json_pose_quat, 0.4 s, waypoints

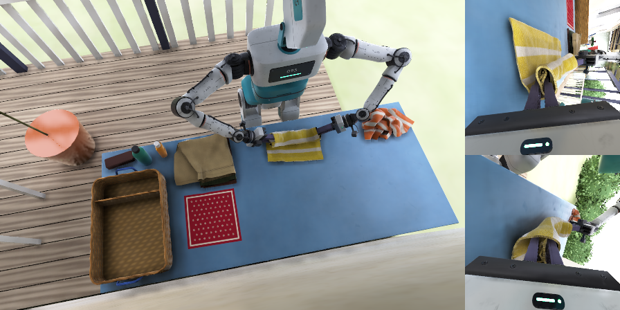R 317 -69 37, 5 87 -49, 1 49 87, 16. L 329 121 35, -5 -87 -49, -3 -49 87, 9. Base. Camera 850 -400 1296, -37 6 -93, 22 98 -3
{"right": {"position": [0.317, -0.069, 0.037], "rotation": [0.017, 0.018, 0.864, 0.502], "gripper": 0.016}, "left": {"position": [0.329, 0.121, 0.035], "rotation": [0.502, 0.864, -0.027, -0.013], "gripper": 0.009}, "base": [0.000, 0.000, 0.000]}

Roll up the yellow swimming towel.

{"right": {"position": [0.315, -0.104, 0.040], "rotation": [0.016, 0.018, 0.865, 0.501], "gripper": 0.015}, "left": {"position": [0.330, 0.124, 0.035], "rotation": [0.499, 0.866, -0.026, -0.012], "gripper": 0.006}}
